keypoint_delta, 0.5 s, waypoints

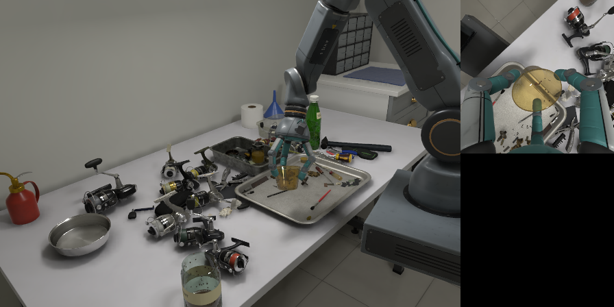R 136 469 895, -18 89 -42, -90 3 44, 64, tips 0 -40 146, 34 20 146, -35 20 146. Camera 619, -2 41 91, 100 4 0

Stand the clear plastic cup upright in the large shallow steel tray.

R537549535487525558505503523t500507498i495497499m508493498
